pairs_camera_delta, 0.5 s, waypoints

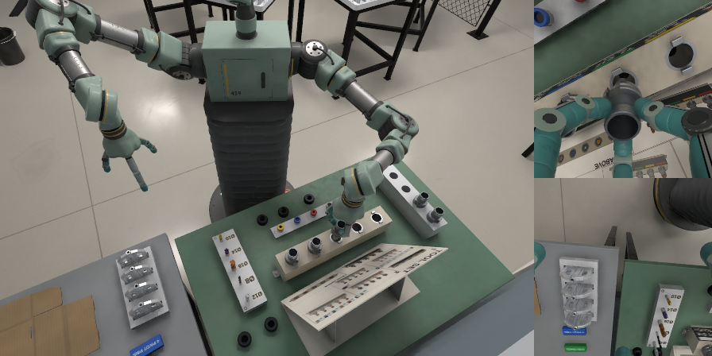R -391 -30 921, -1 59 81, 100 -2 2, 142, tips 0 -82 147, 71 41 147, -71 41 147. L 234 149 985, -1 59 81, 87 -39 29, 25, tips 0 19 147, 17 -10 146, -19 -11 146. Base. Camera 1044, 1 -59 -80

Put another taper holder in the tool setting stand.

R: position x=+0 y=-1 z=+0 rotation rx=-0.1 ry=+0.0 rz=+0.0 | L: position x=+0 y=+25 z=+35 rotation rx=-0.2 ry=+0.0 rz=+0.0 grip=-15 thumb thumb_x=+0 thumb_y=-23 thumb_z=-12 index index_x=-25 index_y=+16 index_z=-16 middle middle_x=+25 middle_y=+17 middle_z=-17 | base forward=+0 left=+0 turn_left=+0.0
